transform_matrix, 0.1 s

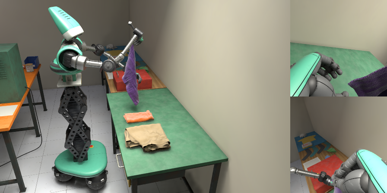R 514 -73 1436, -41 63 -66, 76 64 14, 0, tips 14 42 124, 21 49 125, 2 48 126, -13 47 122, -28 49 110. L 579 89 1012, -17 -90 -41, -98 19 -1, 37, tips 15 -21 124, 21 -73 125, 4 -73 125, -13 -73 122, -27 -75 109. Base. Camera 149 -1950 1841, 22 87 -43, 97 -24 1
right matrix: -0.506 0.760 -0.407 0.514 0.447 0.635 0.630 -0.073 0.737 0.137 -0.661 1.436; gripper: 0.000; thumb: 0.014 0.042 0.124; index: 0.021 0.049 0.125; middle: 0.002 0.048 0.126; ring: -0.013 0.047 0.122; little: -0.028 0.049 0.110
left matrix: -0.082 -0.982 -0.170 0.579 -0.399 0.189 -0.897 0.089 0.913 -0.005 -0.407 1.012; gripper: 0.037; thumb: 0.015 -0.021 0.124; index: 0.021 -0.073 0.125; middle: 0.004 -0.073 0.125; ring: -0.013 -0.073 0.122; little: -0.027 -0.075 0.109
base: 0.000 0.000 0.000

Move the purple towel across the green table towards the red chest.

right matrix: -0.505 0.761 -0.407 0.514 0.447 0.634 0.630 -0.073 0.738 0.136 -0.661 1.436; thumb: 0.020 0.078 0.104; index: 0.019 0.029 0.116; middle: 0.005 0.037 0.119
left matrix: -0.100 -0.973 -0.209 0.582 -0.424 0.232 -0.876 0.066 0.900 0.001 -0.435 1.011; gripper: 0.038
